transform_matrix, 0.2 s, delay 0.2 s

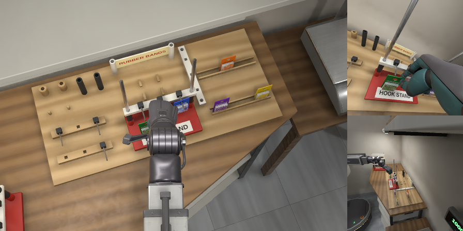R 652 -210 156, 9 8 -99, 90 -43 5, 0, tips 17 46 119, 22 59 122, 6 38 87, -9 31 78, -18 32 70. Camera 230 -79 1324, 33 -15 -93, -39 -92 1
matrix: 0.422 0.902 0.090 0.652 0.900 -0.429 0.080 -0.210 0.111 0.048 -0.993 0.156; gripper: 0.000; thumb: 0.017 0.046 0.119; index: 0.022 0.059 0.122; middle: 0.006 0.038 0.087; ring: -0.009 0.031 0.078; little: -0.018 0.032 0.070

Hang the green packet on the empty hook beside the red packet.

matrix: 0.408 0.907 0.106 0.656 0.902 -0.418 0.104 -0.211 0.138 0.053 -0.989 0.155; thumb: 0.018 0.056 0.115; index: 0.021 0.055 0.121; middle: 0.006 0.036 0.086; ring: -0.009 0.031 0.077
